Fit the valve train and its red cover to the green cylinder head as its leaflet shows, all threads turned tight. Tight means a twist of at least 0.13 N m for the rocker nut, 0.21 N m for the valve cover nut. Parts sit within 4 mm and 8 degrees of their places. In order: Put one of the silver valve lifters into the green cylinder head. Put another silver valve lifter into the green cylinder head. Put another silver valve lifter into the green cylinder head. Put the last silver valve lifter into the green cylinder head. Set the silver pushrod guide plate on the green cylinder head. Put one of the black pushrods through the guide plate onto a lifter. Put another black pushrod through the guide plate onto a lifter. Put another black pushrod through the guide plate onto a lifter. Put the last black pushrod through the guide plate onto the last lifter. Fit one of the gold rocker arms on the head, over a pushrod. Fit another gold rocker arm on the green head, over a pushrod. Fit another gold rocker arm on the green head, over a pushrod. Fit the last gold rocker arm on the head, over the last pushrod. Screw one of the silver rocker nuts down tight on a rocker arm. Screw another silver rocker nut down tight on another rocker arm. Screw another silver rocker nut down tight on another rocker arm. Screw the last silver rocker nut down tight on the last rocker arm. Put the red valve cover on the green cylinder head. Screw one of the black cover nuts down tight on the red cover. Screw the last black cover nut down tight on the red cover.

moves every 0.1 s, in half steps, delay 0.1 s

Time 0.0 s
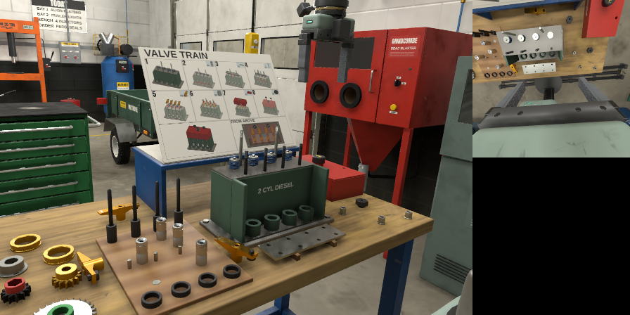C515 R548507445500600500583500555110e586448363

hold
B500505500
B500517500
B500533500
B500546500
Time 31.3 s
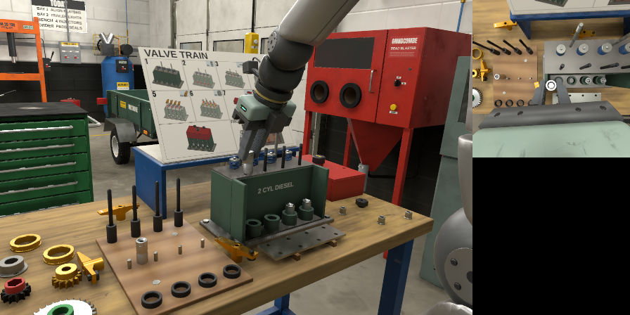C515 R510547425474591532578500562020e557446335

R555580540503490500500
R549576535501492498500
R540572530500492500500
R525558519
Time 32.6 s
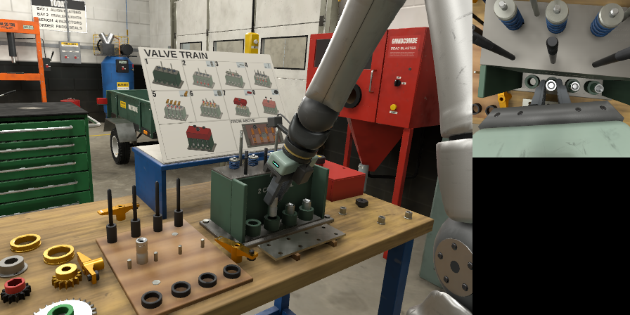C515 R524573435471591531572500569020e557453359

R500510500
R501510498
R501508498
hold
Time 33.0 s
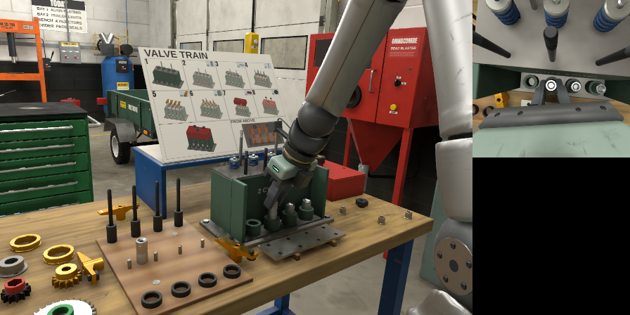C515 R524575435471591531572499569020e557453361

R500502500
hold
hold
R498510499
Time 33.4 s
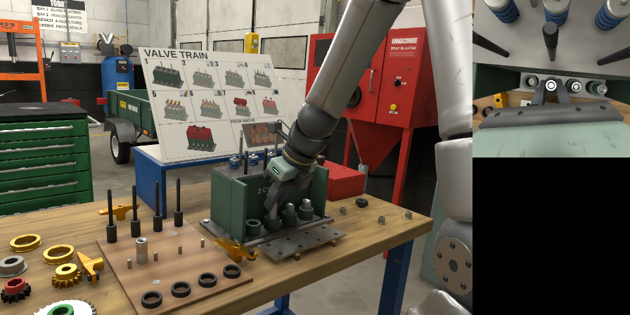C515 R524576435471591531572500569020e557454361

R498520499
R500522500
R501516498
R500510500
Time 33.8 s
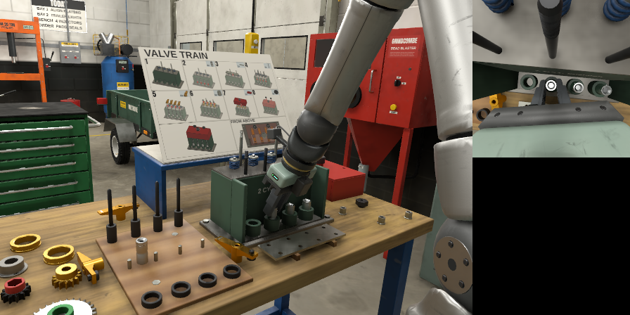C515 R524580435471591531572500569020e558455364

R500504500499500502510
R498500499500500500509
R500500500
R500500500500500500500
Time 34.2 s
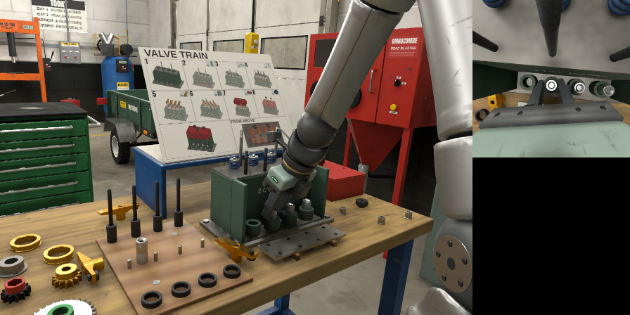C515 R524581435471591531572500569029e559456365

R501498498
R506478492
R509460479
R496464452500504500500
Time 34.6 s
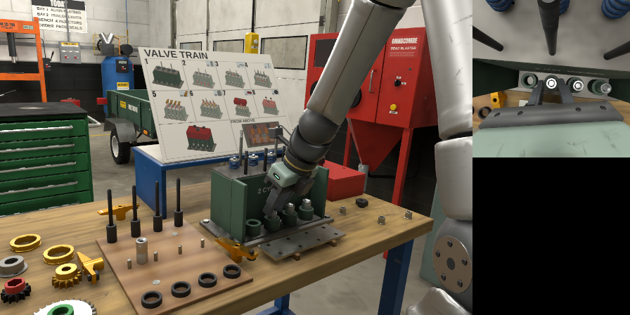C515 R525577434471591531572500569029e559454363

R479476429500508500500
R466484413500510500500
R460488407498512499503
R460490414498510499500
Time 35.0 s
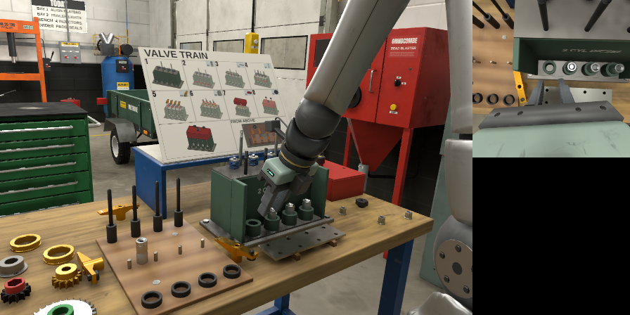C515 R519572418473591532577500564029e557449348

R460492427500508500500
R459494438499510502500
R452494451497510500500
R449496461498510499500
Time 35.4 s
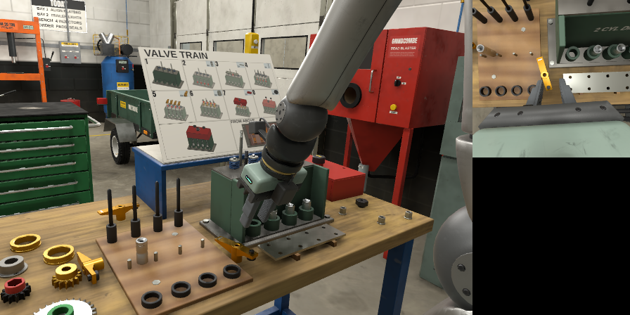C515 R510570402475591534581500559032e555446335

R444498465500510500500
R424498467500510500500
R404500474500512500503
R394504490500514500500
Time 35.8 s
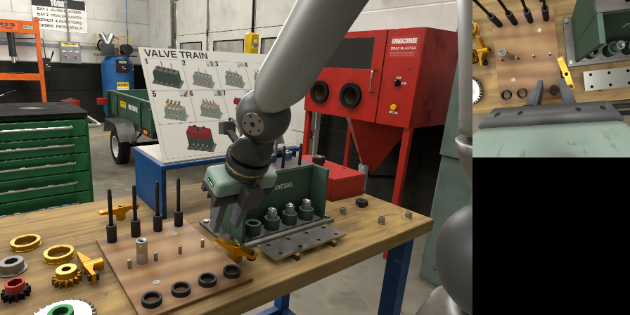C515 R495570395478591536585500552032e550447332

R393504501500512500500
R394504507499512502500
R398504508500512503500
R417504507502508501500
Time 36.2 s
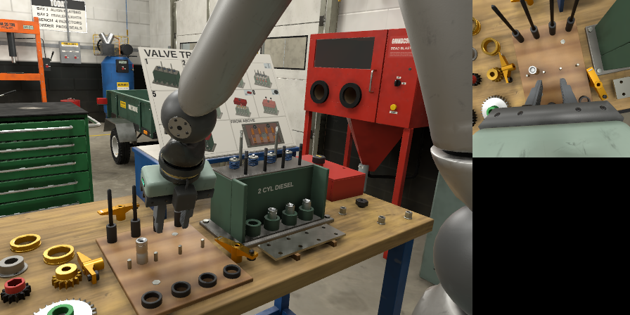C515 R472571395482591537590500543035e532451333

R439502504502506501500
R469500504
R492500501
R500500500
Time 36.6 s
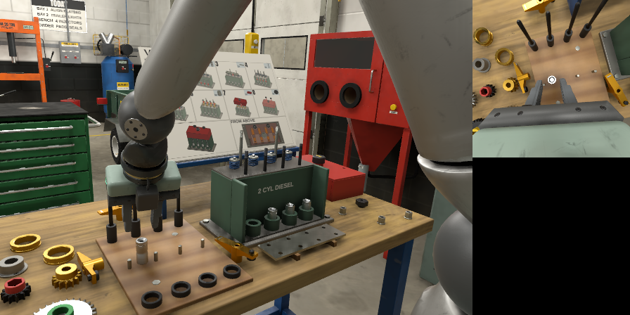C515 R461571396483591539592500540035e522455333

hold
R500502500
R499514504
R498528506
R497534508
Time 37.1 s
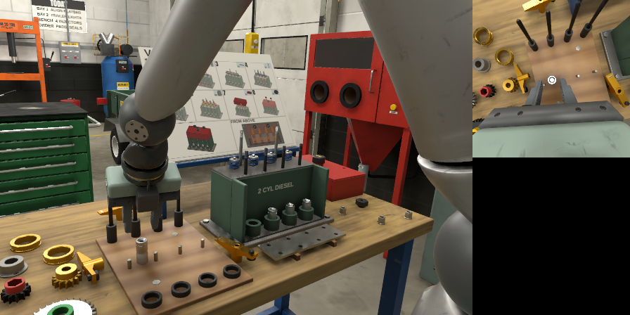C515 R461572396483590539592500540035e521456334

R500534507
R500532507
R498528506
R498518503
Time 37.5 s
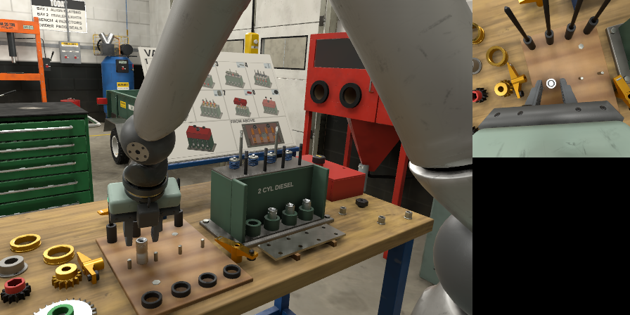C515 R460580398483591539592500540035e516459335

hold
hold
R500500500500500500465
R500500500
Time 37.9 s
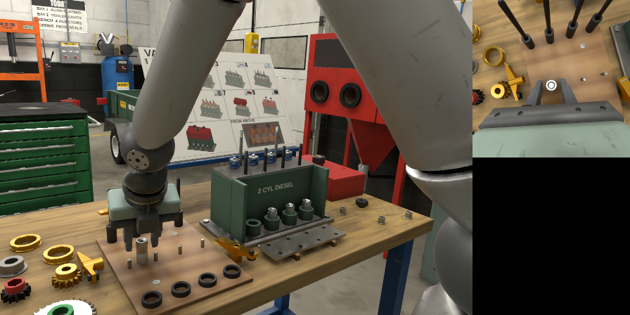C515 R460582398483590539592500540035e514460336

hold
hold
R500496500
R503476500
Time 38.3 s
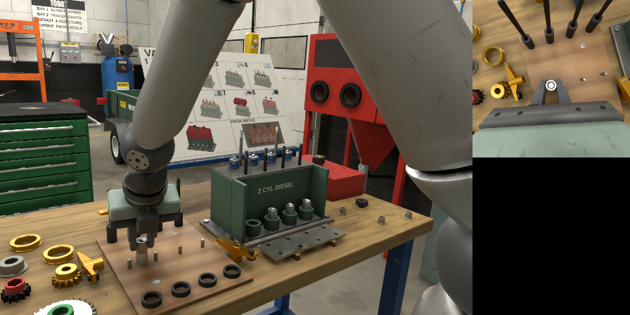C515 R460582398483591539592500540020e514460336

R510458500
R537454501498494499500
R566458503498488499500
R585458504498486499500
